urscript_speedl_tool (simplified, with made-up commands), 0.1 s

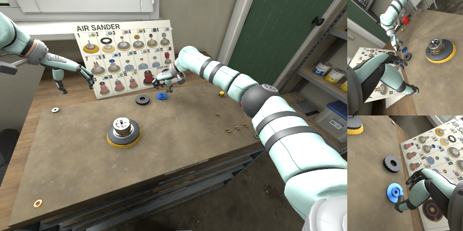R -16 427 535, 0 100 0, -94 0 33, 22, tips 13 15 90, 14 63 91, 5 37 63. L -284 311 378, 0 100 0, -86 0 -51, 62, tips 12 -2 105, 20 -76 105, 5 -77 106. Base. Head -21 36. Camera 477, 6 74 67, 100 -8 0

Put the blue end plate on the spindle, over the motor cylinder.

right: speedl(in_tool([0.000, 0.005, 0.068, 0.00, 0.00, 0.00]), a=5)
right: rq_move(183)
right: set_thumb([0.000, 0.000, 0.000])
right: set_index([0.000, 0.000, 0.000])
right: set_middle([0.000, 0.000, 0.000])
left: speedl(in_tool([0.000, 0.000, 0.000, 0.00, 0.00, 0.00]), a=5)
left: rq_move(58)
left: set_thumb([0.000, 0.000, 0.000])
left: set_index([0.000, 0.000, 0.000])
left: set_middle([0.000, 0.000, 0.000])
set_base([0.000, 0.000, 0.00])
set_head([0.00, 0.00])
